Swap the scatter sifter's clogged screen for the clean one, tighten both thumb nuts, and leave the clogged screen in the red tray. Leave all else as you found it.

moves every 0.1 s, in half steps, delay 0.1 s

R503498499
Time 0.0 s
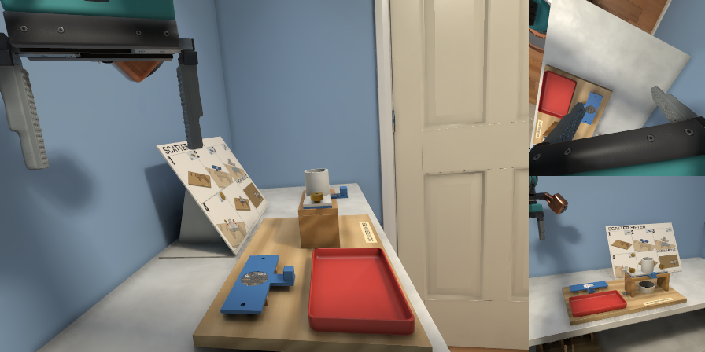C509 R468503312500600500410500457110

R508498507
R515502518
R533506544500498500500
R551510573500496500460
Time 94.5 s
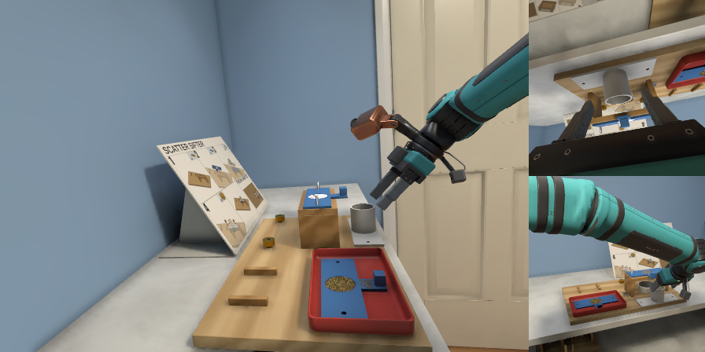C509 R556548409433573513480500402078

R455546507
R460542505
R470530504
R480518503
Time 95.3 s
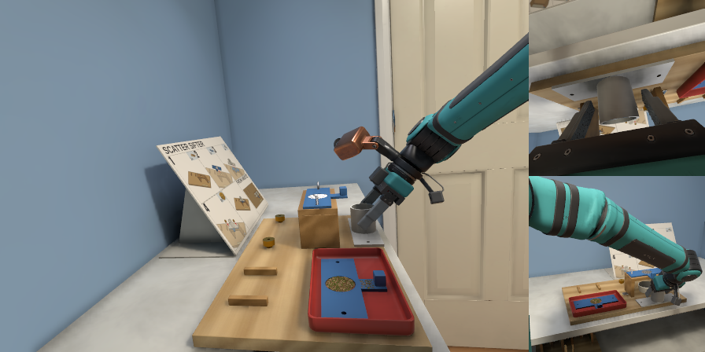C509 R547558411433573513480500402078

hold
hold
hold
hold
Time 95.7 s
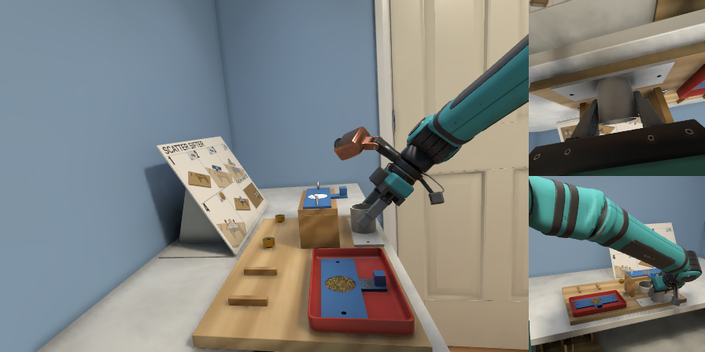C509 R547558411433573514480500402053

hold
R501484498
R504468498
R509434496
R513406494
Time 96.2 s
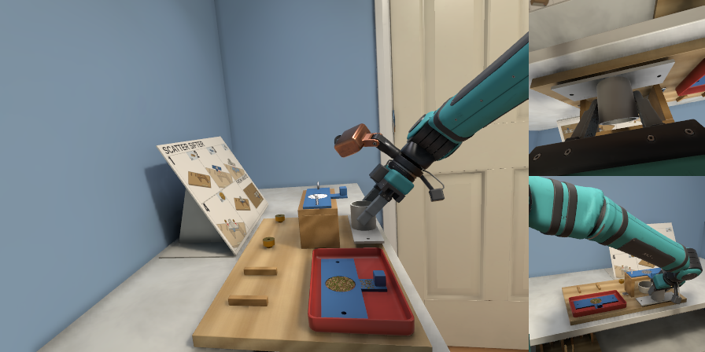C509 R547555411433573514480500402053

R512378495
R506366497
R493370501
R472386505
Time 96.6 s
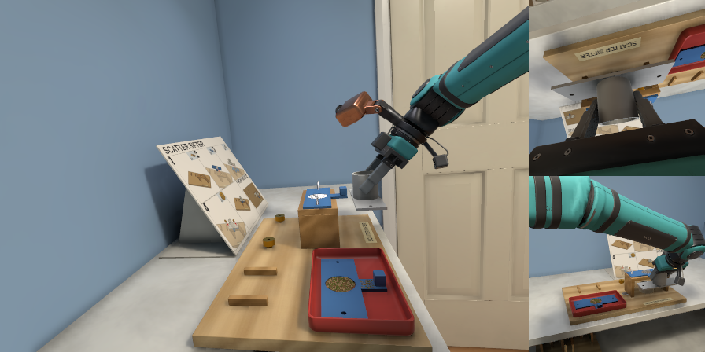C509 R549536410433573514480500402053

R438420511
R407454518
R386486522
R384506521
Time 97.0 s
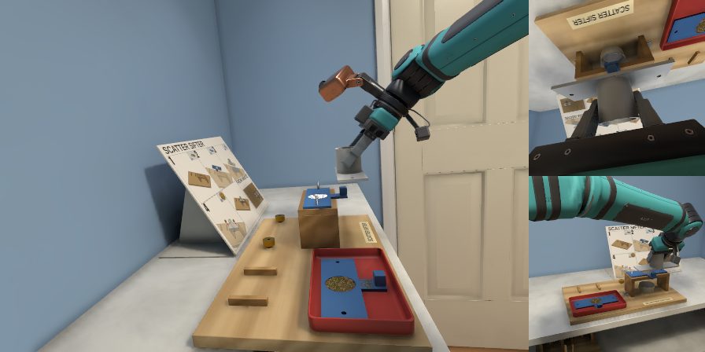C509 R538523412434573514480500402053

R408520516
R439530509
R470528504
R488522500
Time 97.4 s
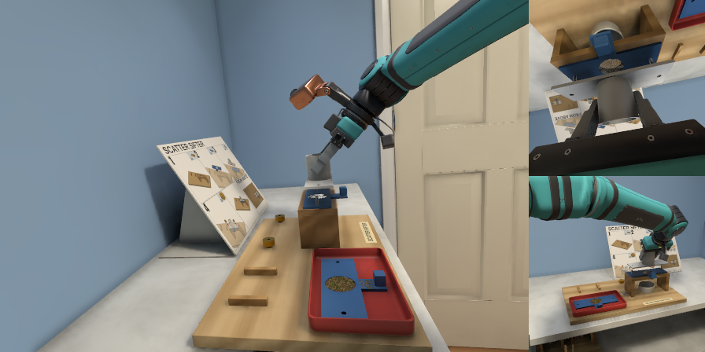C509 R523527415433573514480500402053

R498510499
hold
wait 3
R501498498
R499500497
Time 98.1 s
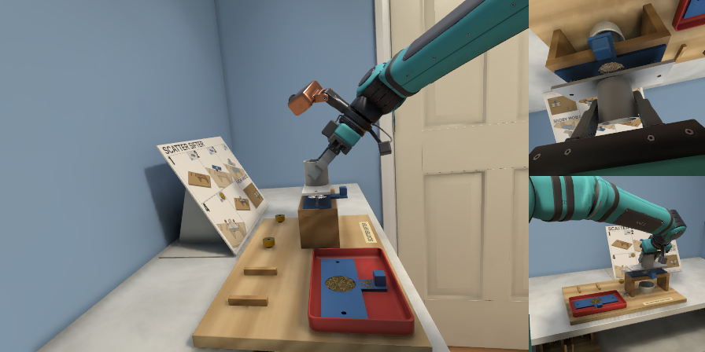C509 R523529415433573514480500402053

R499504497
R499506497
R501508498
R501510498
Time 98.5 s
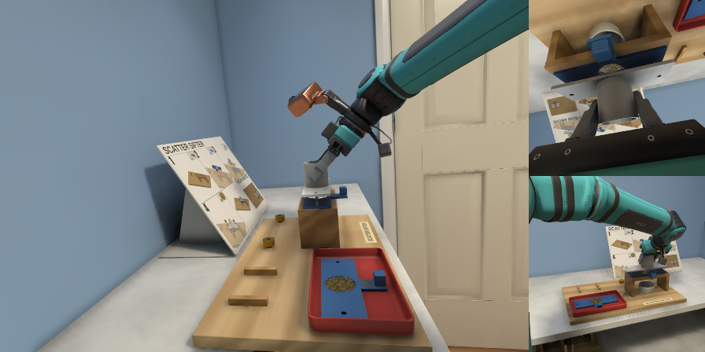C509 R523530415433573514480500402053

R501510498
R500512500
R501510498
R501510498
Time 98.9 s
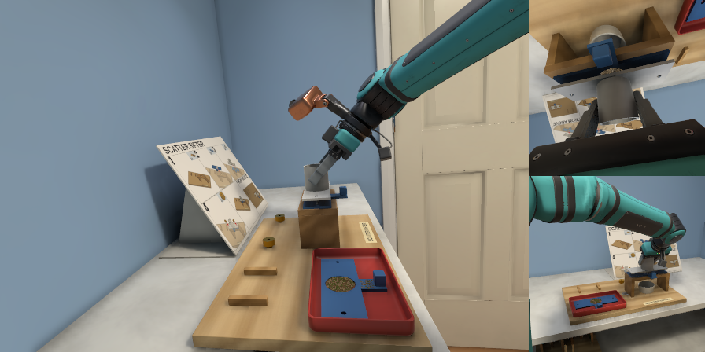C509 R523533416433573514480500402053

R499510497
R499510497
R499510497
R501506498
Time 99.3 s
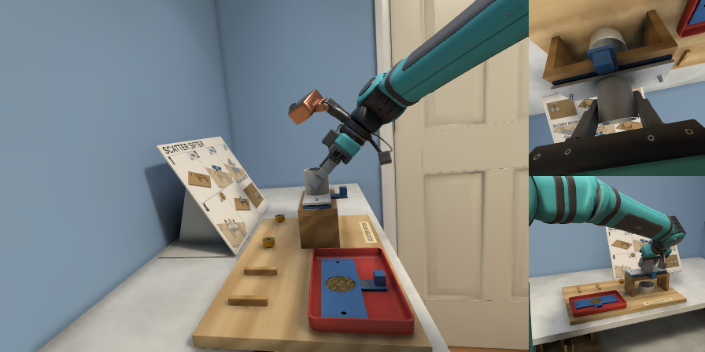C509 R523535415433573514480500402053

hold
hold
hold
R501498498
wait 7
R501498498500500500521
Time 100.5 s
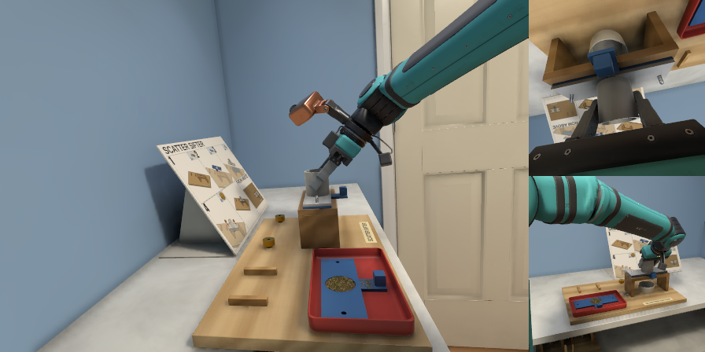C509 R523535415433573514480500402053

hold
hold
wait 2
R499490497
R501480498
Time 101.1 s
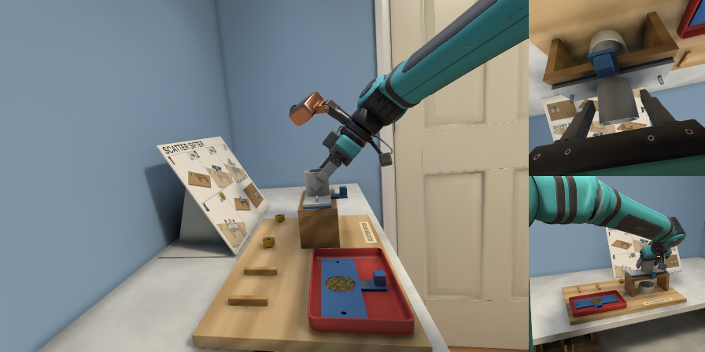C509 R523535415433573514480500402074

R504460498499502497500
R505438499497506494500
R502426501491516488500
R495424509487524483500
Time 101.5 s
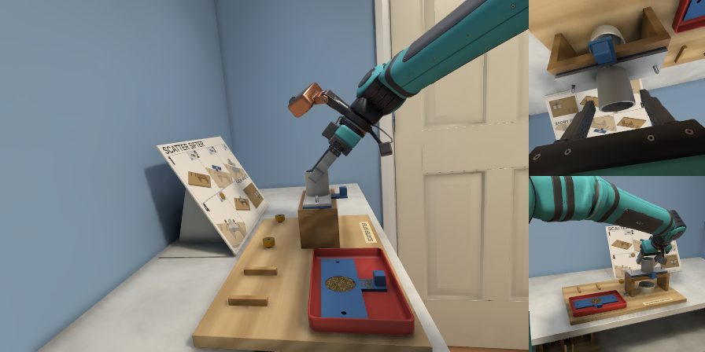C509 R523529416435575514478500402074

R484442521482530478500
R470460536482534476500
R458478550482534476500
R451490557482536476500
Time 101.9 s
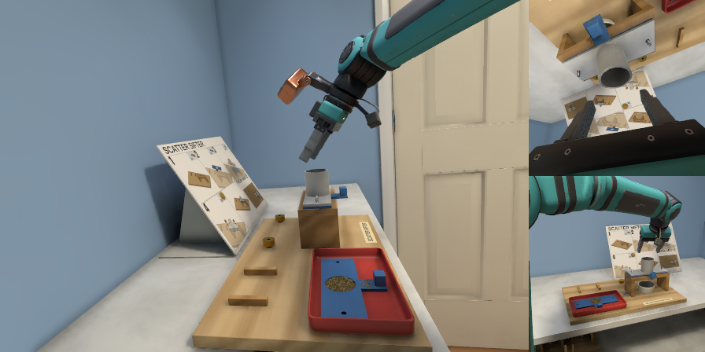C509 R520520419447583516461494408074

R447498560482534476500
R447508560483536474500
R449518561483536474500
R453528563483536474470
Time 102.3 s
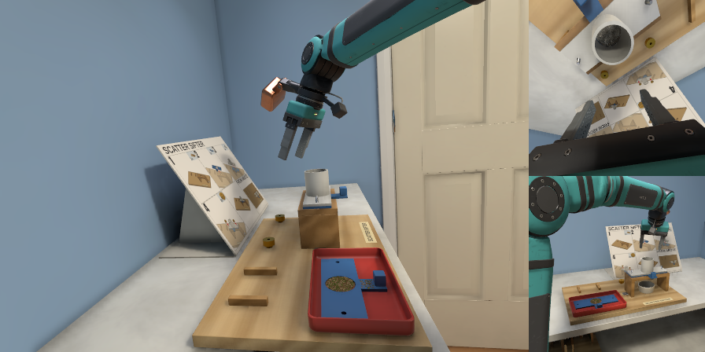C509 R512520430464592516442491419074

R456536560482536476500
R459542555482536476500
R468550544482534476500
R480560530482534476500
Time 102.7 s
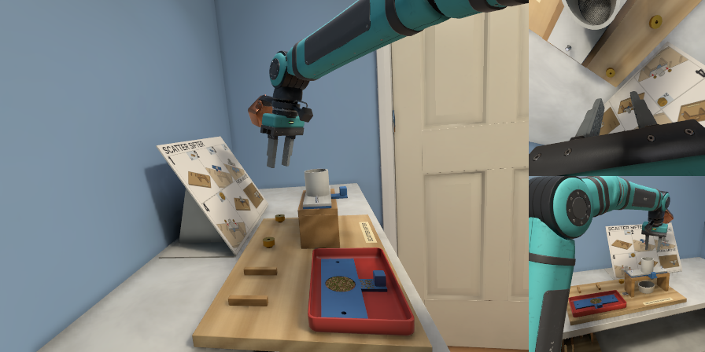C509 R504526440481597511426493434044

R491572516482532476500
R500582504483530477500
R504590498488524481500
R503594495491518488500
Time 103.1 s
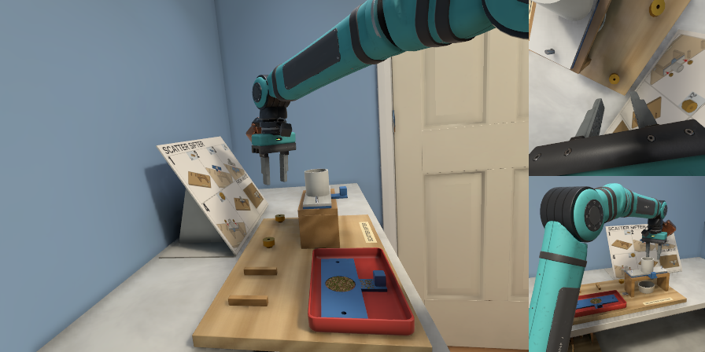C509 R502539443496600503414498449044

R503582495495510493500
R502564497
R501538498
R501516498
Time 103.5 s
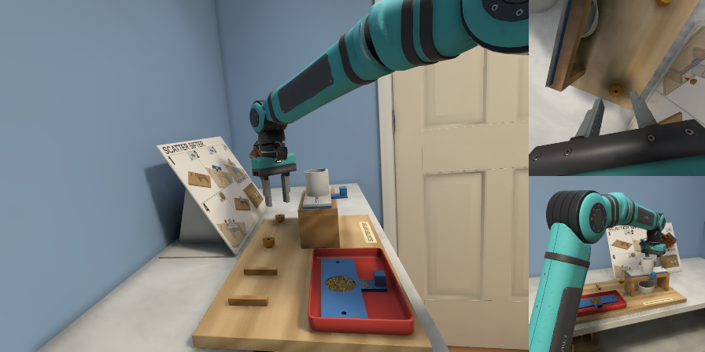C509 R502553442500600500411500455044

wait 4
R503498499
R503496499
hold
hold
hold
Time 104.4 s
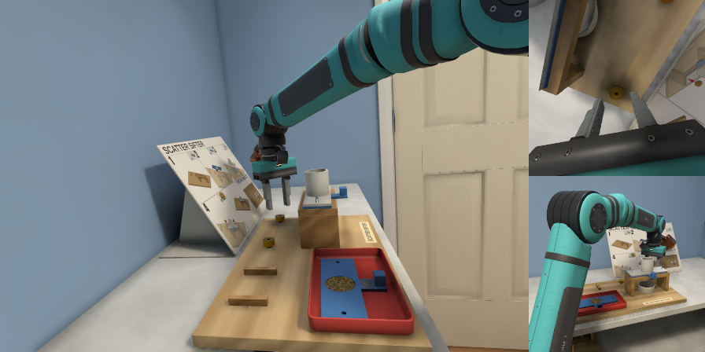C509 R503554442500600500411500455044

R503500499
R503510499
R503522499
R501538498
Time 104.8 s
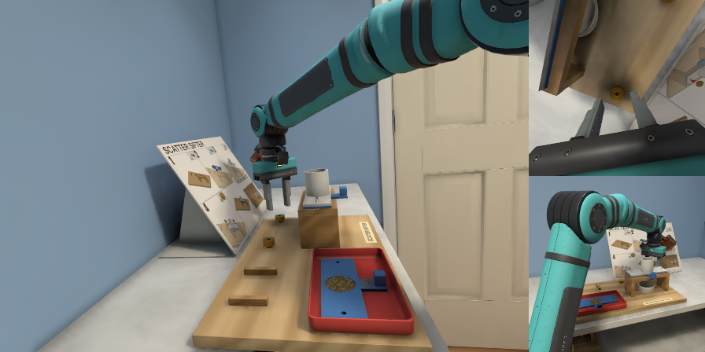C509 R503555442500600500411500455044

R501546498
R501542498
R501528498
R501514498
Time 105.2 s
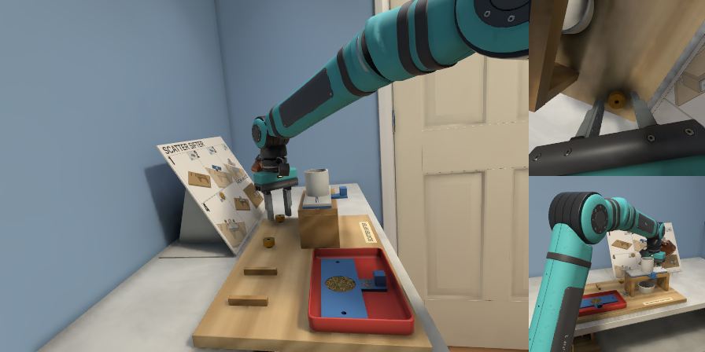C509 R503562443500600500411500455044

hold
hold
R501498498500500500471
hold
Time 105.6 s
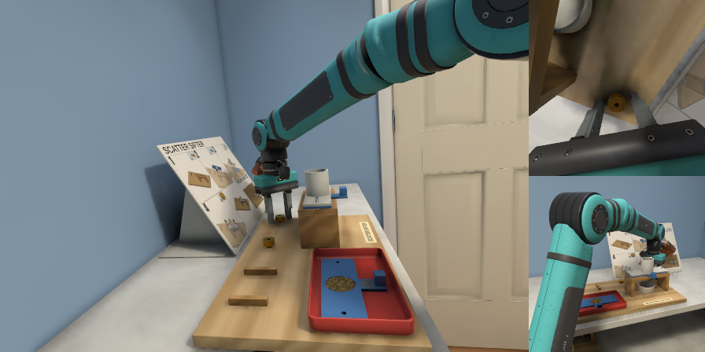C509 R503564442500600500411500455044

hold
hold
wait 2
R501482498
R501464498
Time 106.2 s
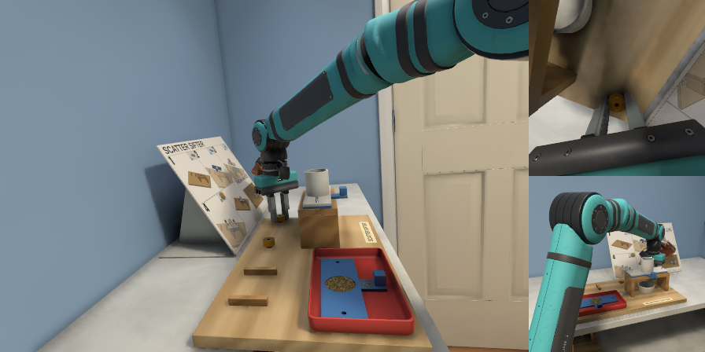C509 R503564442500600500411500455025

R501432498502496501500
R503406499500492500500
R503390499500482500500
R505388499500474500500
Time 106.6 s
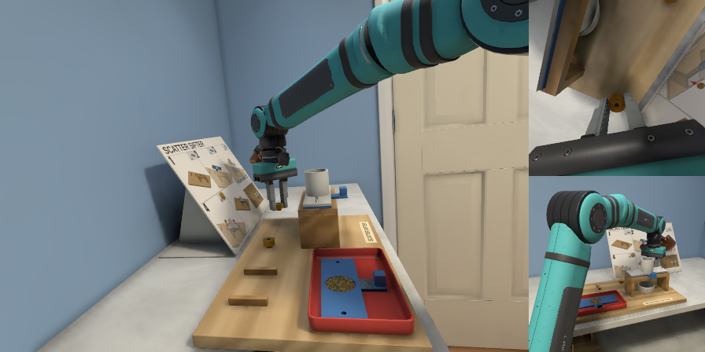C509 R503553442500600500412500452025

R512396495500464500500
R521406491500458500500
R539426483500456500500
R560446475499454502500
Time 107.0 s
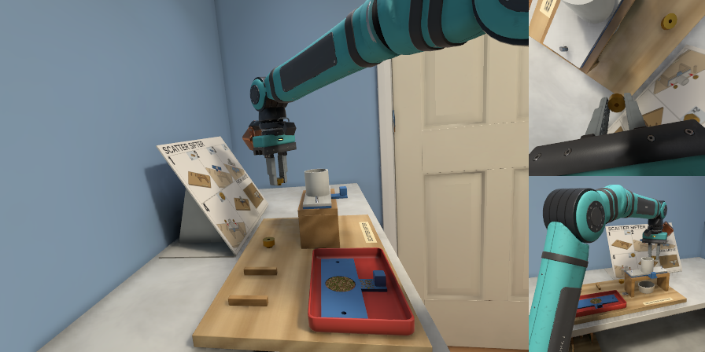C509 R505536442500600500424500435025

R580466465499454502500
R592478463500454500500
R591490462500456500500
R583500467500460500500
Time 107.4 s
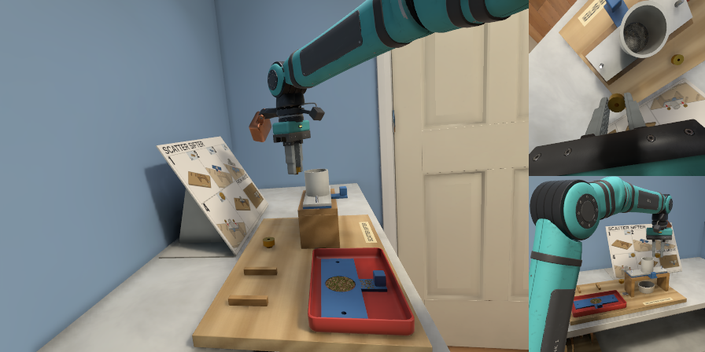C509 R518530437500600500444500417025

R565514475500470500500
R545522482500478500500
R524524491
R510516494
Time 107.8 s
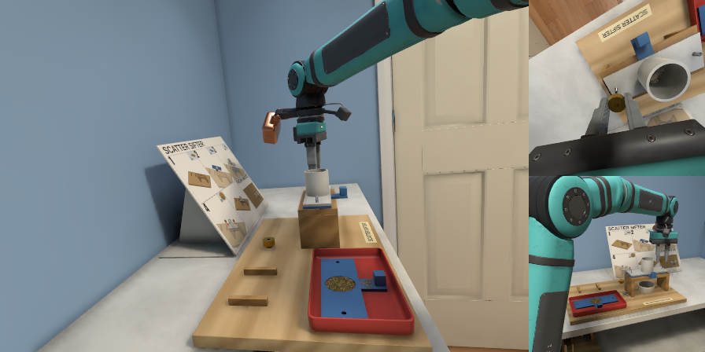C509 R528533433499600500460500409025

R504508498
hold
hold
hold
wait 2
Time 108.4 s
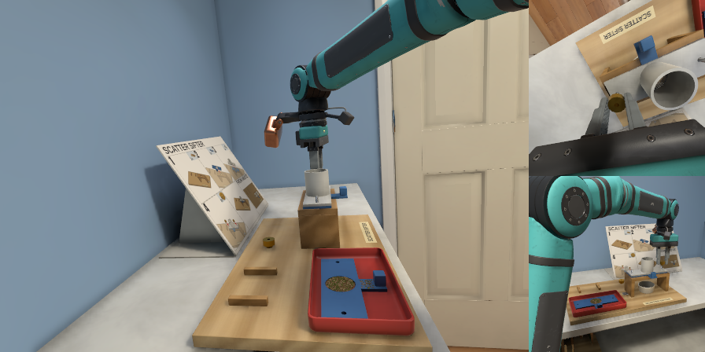C509 R529535433499600500461500408025

R499498497
R499502497
R499504497
R501508498
R501510498
R501510498
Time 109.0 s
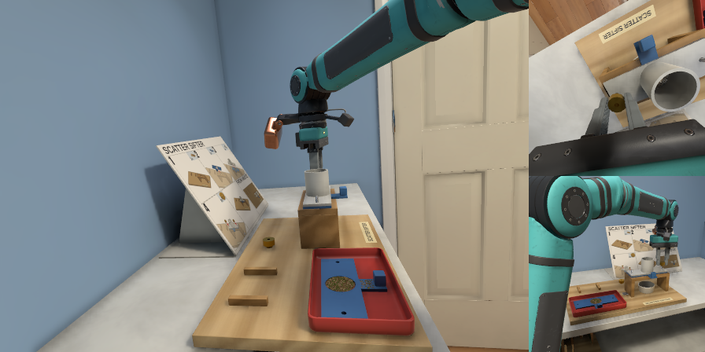C509 R529536433499600500461500408025

R501510498
R501510498
R501508498
hold
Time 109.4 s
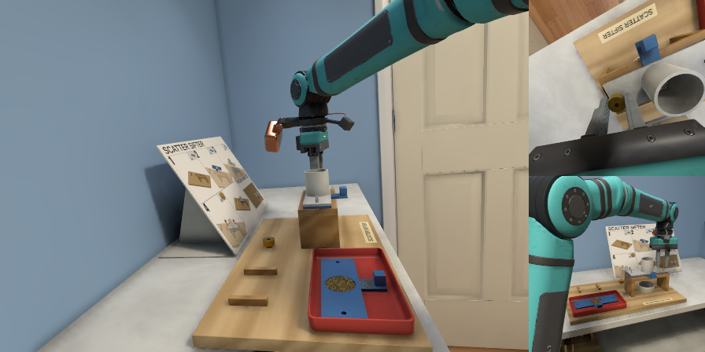C509 R529539433499600500461500408025

R501500498
hold
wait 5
R501498498500544500500
R501498498500590500500
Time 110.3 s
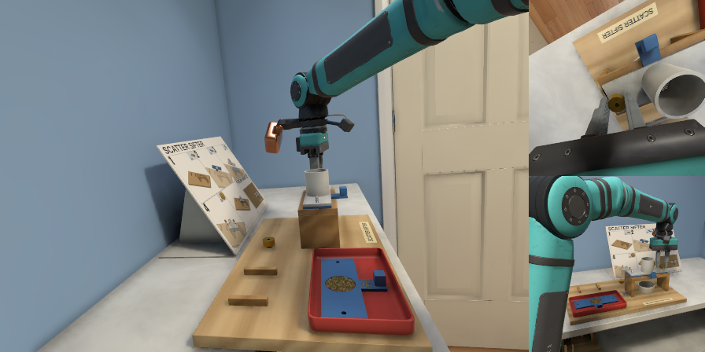C509 R529539433500600500460500408025

R501498498500626500500
R501498498500636500500
R501498498500638500500
R501498498498640499500
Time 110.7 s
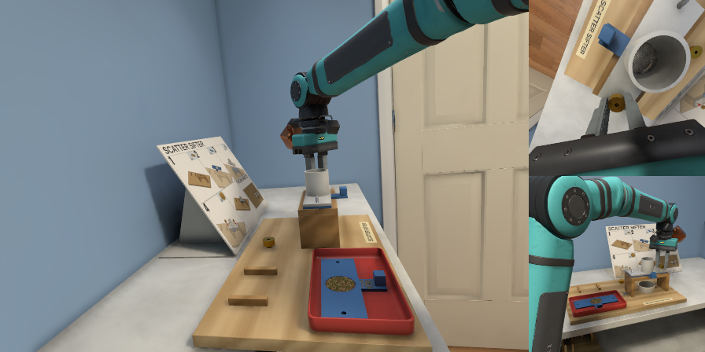C509 R529539433500600500411500455025

R501498498498640499500
R501498498500640500500
R501498498500638500500
R501498498500638500500
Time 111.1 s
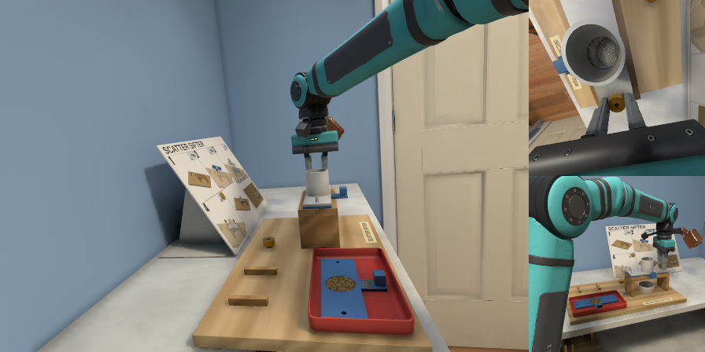C509 R529539433500600500406500534025

R501498498500640500500
R501498498500640500500
R499498497500640500500
R499498497499640502500
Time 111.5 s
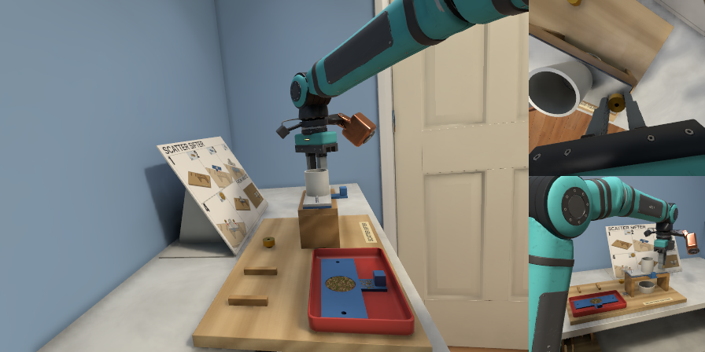C509 R529539433500600500460500592025

R499498497499640502500
R501498498499640502500
R501498498499640502500
R501498498499632502500
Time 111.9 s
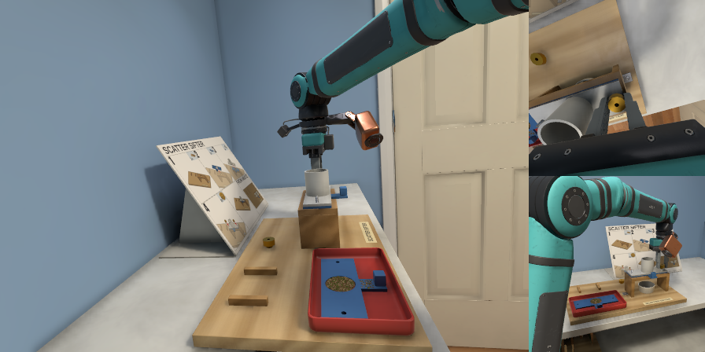C509 R529539433500600500539500592025

R501498498500594500500
R501498498500550500500
hold
hold
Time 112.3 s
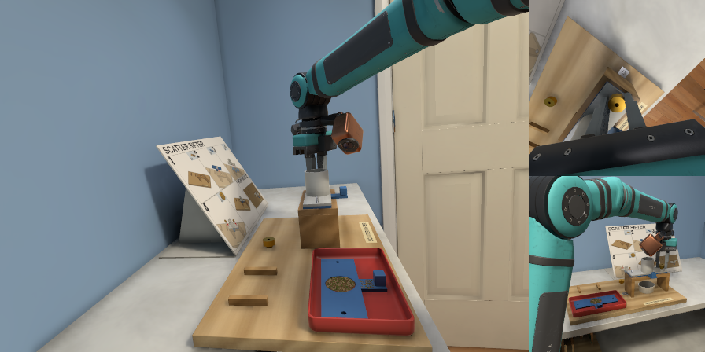C509 R529539433500600500579500561025

hold
hold
R501498498500500500511
hold
hold
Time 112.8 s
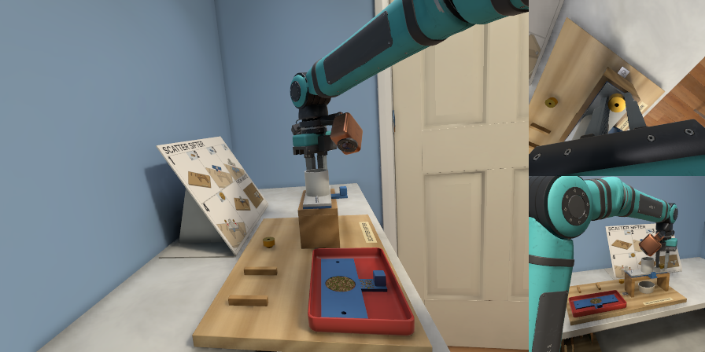C509 R529539433500600500580500560035

hold
R498496499500476500500
R498496499500432500500
R499496497500392500500
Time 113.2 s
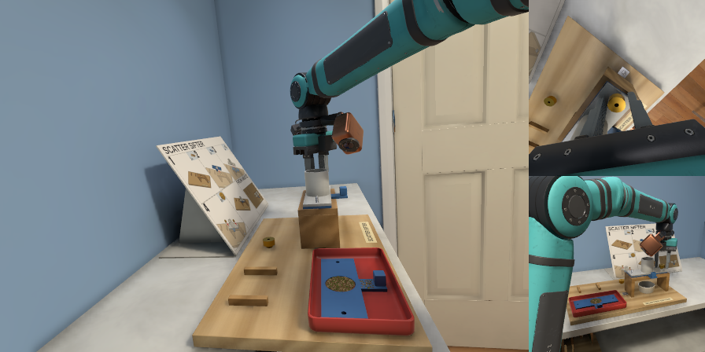C509 R529539433500600500576500565036

R501498498500368500500
R501498498500360500500
R501498498500358500500
R501498498502358501500
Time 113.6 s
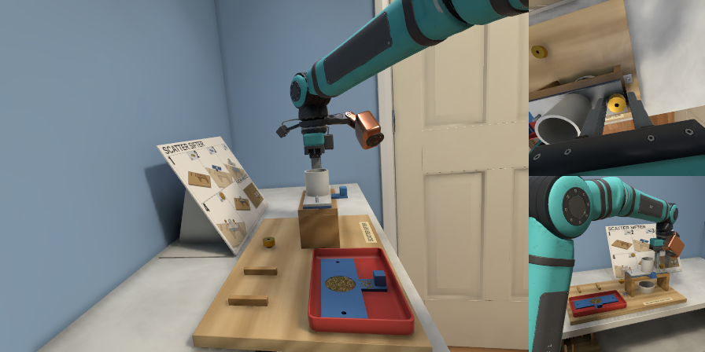C509 R529539433500600500511500599036

R501496498502360501500
R501496498502360501500
R501498498500360500500
R501498498502358501500
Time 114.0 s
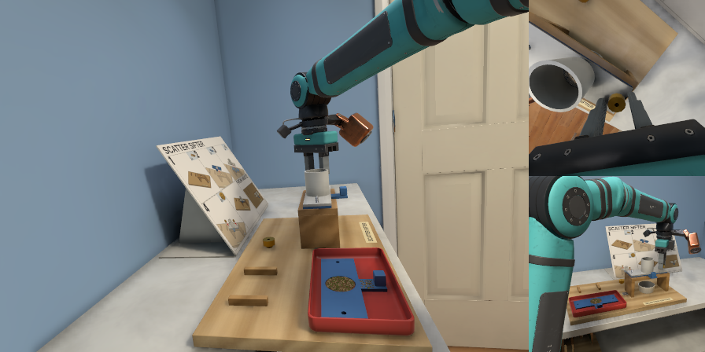C509 R529539433500600500435500576036

R501498498502358501500
R501496498502358501500
R501498498502360501500
R499498497502360501500
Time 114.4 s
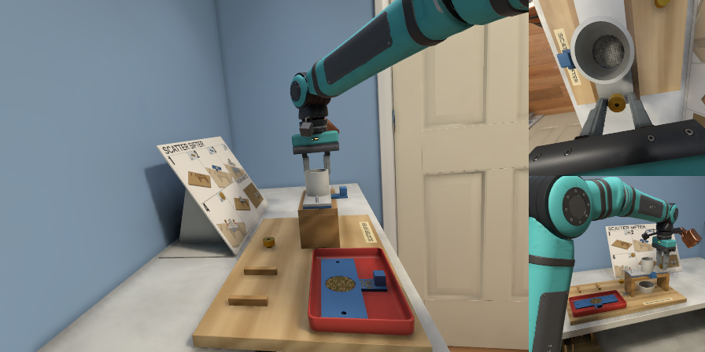C509 R529539433500600500400500503036

R499498497502360501500
R501496498500358500500
R501496498500358500500
R501498498500358500500
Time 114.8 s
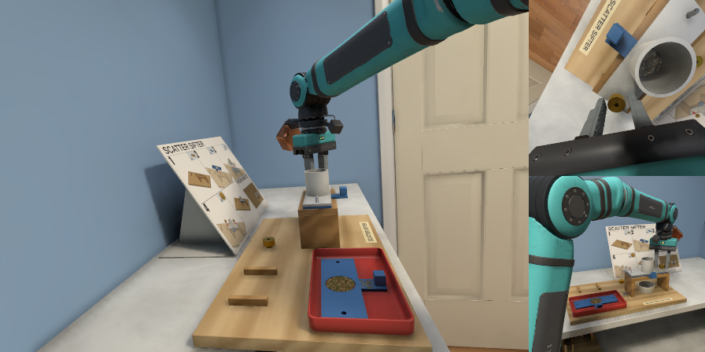C509 R529539433500600500429500429036

R501498498499360502500
R501498498499360502500
R501498498499360502500
R501498498500360500500
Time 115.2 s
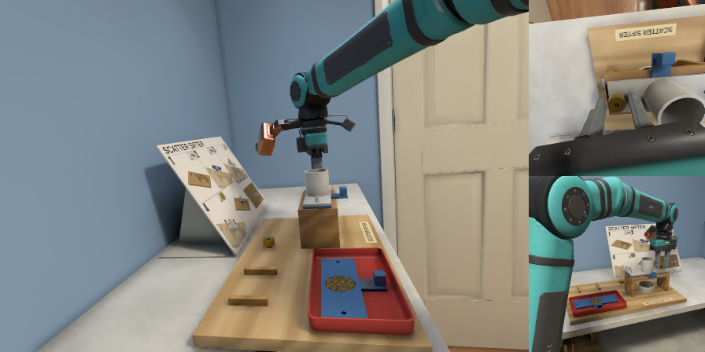C509 R529539433500600500504500400036

R501496498500358500500
R501496498500358500500
R501498498500358500500
R501498498500360500500
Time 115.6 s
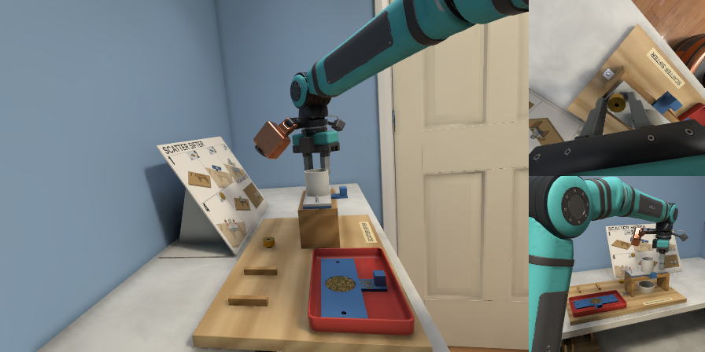C509 R529539433500600500576500435036

R501498498500360500500
R501498498498384499500
R501498498498428499500
hold
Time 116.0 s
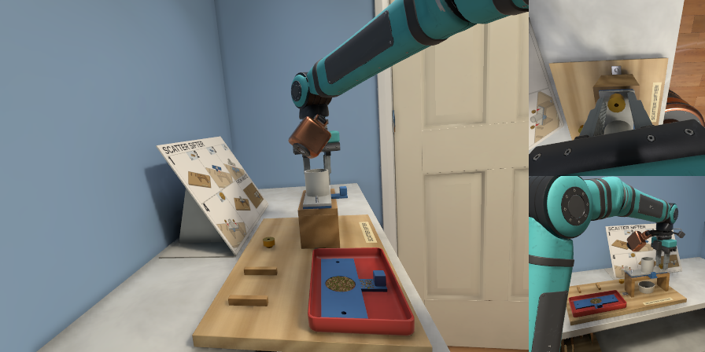C509 R529539433499600500600501505036

R498496499500492500500
R499496497500498500479
hold
R501498498
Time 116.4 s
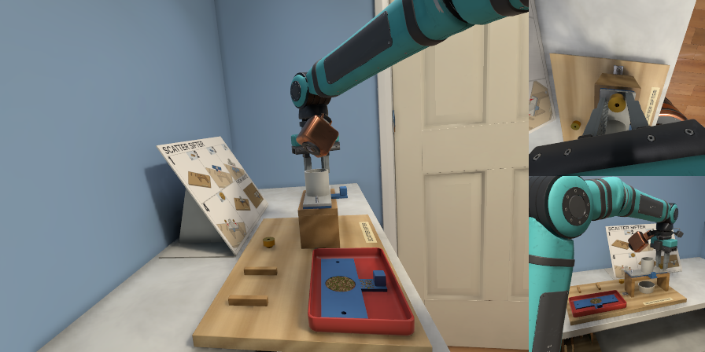C509 R529539433500600500599500513026

hold
R501498498500526500500
R501498498500568500500
R501498498501610498500
